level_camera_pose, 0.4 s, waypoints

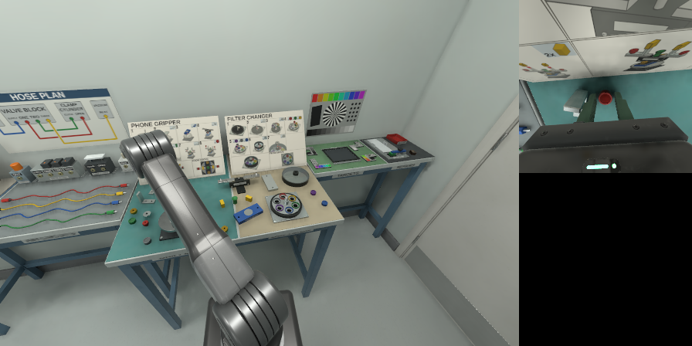R -456 628 712, 0 100 0, 98 0 21, 33. Base. Camera 648, 0 62 79, 100 0 0
R386657428500600500598500521033 B500500500

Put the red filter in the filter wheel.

R386657428500600500598500521000
